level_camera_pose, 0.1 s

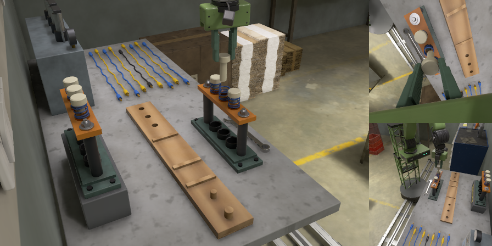R 86 339 836, 0 100 0, -97 0 -26, 31. Base. Camera 600, -2 53 85, 100 4 0
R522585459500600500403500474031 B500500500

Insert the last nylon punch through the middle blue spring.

R523588460500600500403500474023
